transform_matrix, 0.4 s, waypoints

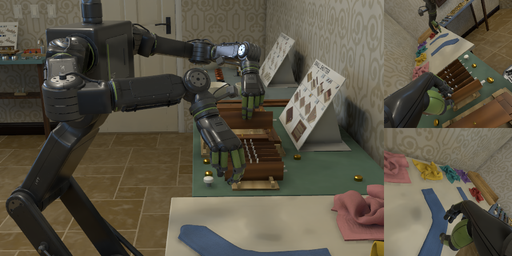R 537 -399 155, 0 0 -100, 77 -64 0, 32, tips 15 24 124, 24 70 125, 6 70 125, -10 40 67, -21 39 59. L 496 145 146, -1 0 -100, -26 97 0, 4, tips 15 -38 125, 24 -56 126, 7 -57 125, -10 -43 56, -22 -42 50. Base. Camera 737 -1396 588, -26 92 -30, 96 27 -2
right matrix: 0.641 0.768 0.000 0.537 0.768 -0.641 -0.001 -0.399 -0.001 0.001 -1.000 0.155; gripper: 0.032; thumb: 0.015 0.024 0.124; index: 0.024 0.070 0.125; middle: 0.006 0.070 0.125; ring: -0.010 0.040 0.067; little: -0.021 0.039 0.059
left matrix: -0.966 -0.259 -0.009 0.496 -0.259 0.966 0.000 0.145 0.009 0.002 -1.000 0.146; gripper: 0.004; thumb: 0.015 -0.038 0.125; index: 0.024 -0.056 0.126; middle: 0.007 -0.057 0.125; ring: -0.010 -0.043 0.056; little: -0.022 -0.042 0.050
base: 0.000 0.000 0.000

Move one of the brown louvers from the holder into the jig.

right matrix: 0.641 0.768 0.000 0.537 0.768 -0.641 -0.003 -0.399 -0.002 0.001 -1.000 0.155
left matrix: -0.966 -0.259 -0.020 0.457 -0.259 0.966 0.000 0.284 0.020 0.005 -1.000 0.146; gripper: 0.000; thumb: 0.017 -0.057 0.118; index: 0.021 -0.045 0.122; middle: 0.006 -0.049 0.122; ring: -0.010 -0.044 0.055; little: -0.021 -0.041 0.051
